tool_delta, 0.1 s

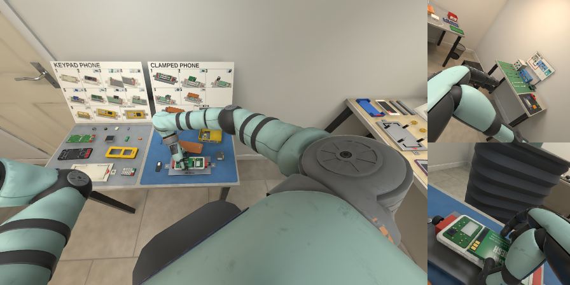R -102 576 291, 41 91 -2, 6 -5 -100, 26, tips 15 13 90, 14 66 92, 5 38 52. L -596 93 -34, -94 17 30, 26 -21 94, 81, tips 13 10 103, 18 -89 104, 3 -89 105. Base. Head -31 53. Camera 1459, 2 82 57, 100 -2 0

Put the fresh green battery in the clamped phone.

R497500508500500500485t499511498i502487496m500500500 L500501501500500500500
